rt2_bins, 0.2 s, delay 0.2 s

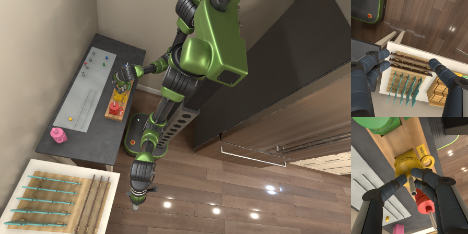R 355 10 974, -5 5 -100, -94 34 7, 6, tips 0 -12 145, 12 11 146, -12 11 147. L 117 632 1151, 0 0 -100, -22 97 0, 70, tips 0 44 146, 12 -43 147, -12 -43 147. Base. Camera 213 655 2012, -24 -46 -85, -94 -13 33

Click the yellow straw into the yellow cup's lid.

0 128 128 125 128 128 128 255 128 132 125 128 126 127 128 127 127 128 128 128 128 128 128 113 128 128 128 128 128 128 128 128 128 128 128 128
